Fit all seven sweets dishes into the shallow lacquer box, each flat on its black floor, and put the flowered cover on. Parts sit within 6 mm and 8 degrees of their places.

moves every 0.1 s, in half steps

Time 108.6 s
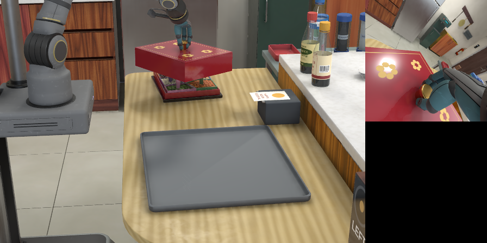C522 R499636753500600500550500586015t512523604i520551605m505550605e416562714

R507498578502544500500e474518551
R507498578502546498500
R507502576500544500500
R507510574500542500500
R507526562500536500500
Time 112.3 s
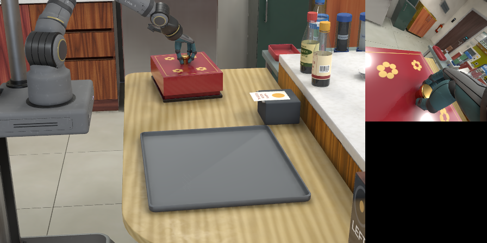C522 R501656775502600503582497557015t512523604i520551605m505550605e414574732

R500514498
R500514498
R500512498
R500510498
hold
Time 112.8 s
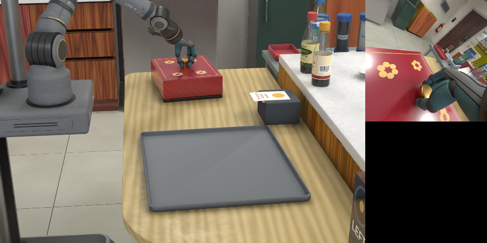C522 R501660775502600502582497557015t512523604i520551605m505550605e416575732

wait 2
Rt500507498i499495498m500498499
Rt500499500i500499500m500499500
Ri500501500m500501500
R502498500t500498500i500502500m500502500
R500496498t500498500i500502500m500503500
R500494498t500497500i500503500m500503500
R500486498t500492500i500510500m500510500
R502476498t501488500i500514500m500515500
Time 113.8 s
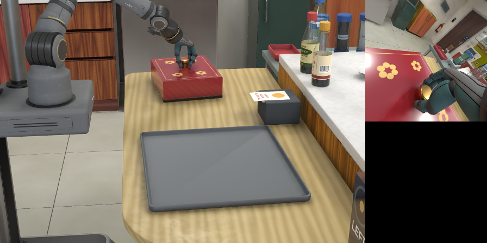C522 R501659775502600502582497557025t512519604i520557606m505555605e415575732

R502454498t501484500i500518499m500519500
R500432498i500514499m500515500
R500410498
R500398498
R502402498e474486493
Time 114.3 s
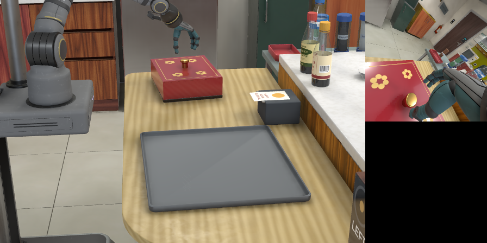C522 R501643775502600503582497557060t513503604i520575605m505575605e411571730

R500416498498500502500
R502440498496500502500
R502460500494500504500
R502478498
hold
